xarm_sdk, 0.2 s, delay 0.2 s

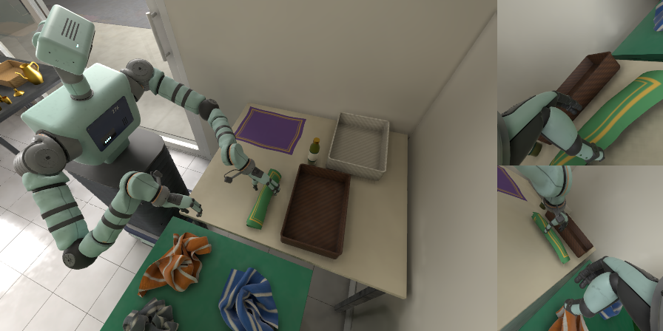R 516 -152 132, 14 3 -99, 97 21 14, 31, tips 13 17 104, 17 61 106, 3 61 105. L 704 57 53, 19 0 -98, -98 0 -19, 71, tips 13 2 104, 18 -81 105, 3 -83 106. Base. Camera 871 -389 838, -28 54 -79, 92 38 -7
right.set_servo_cartesian([516.3, -151.5, 132.0, 172.0, 0.1, 102.3])
right.set_gripper_position(325)
right.move_thumb(12.8, 17.4, 104.3)
right.move_index(17.4, 60.9, 105.6)
right.move_middle(3.1, 60.8, 105.2)
left.set_servo_cartesian([703.9, 57.3, 52.9, -168.8, -0.1, -89.9])
left.set_gripper_position(750)
left.move_thumb(13.1, 1.7, 104.4)
left.move_index(17.8, -80.5, 105.2)
left.move_middle(3.0, -83.4, 105.5)
base.move(0.0, 0.0, 0.0)

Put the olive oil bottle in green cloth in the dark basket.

right.set_servo_cartesian([516.2, -151.5, 132.0, 172.0, 0.1, 102.3])
right.set_gripper_position(327)
right.move_thumb(12.8, 17.0, 104.3)
right.move_index(17.3, 61.0, 105.6)
right.move_middle(2.9, 60.1, 105.2)
left.set_servo_cartesian([704.8, 57.8, 35.0, -170.0, -0.3, -89.9])
left.set_gripper_position(740)
left.move_thumb(12.1, 2.3, 104.4)
left.move_index(17.7, -81.2, 105.2)
left.move_middle(3.3, -80.6, 105.5)
base.move(-0.1, 0.0, 0.0)
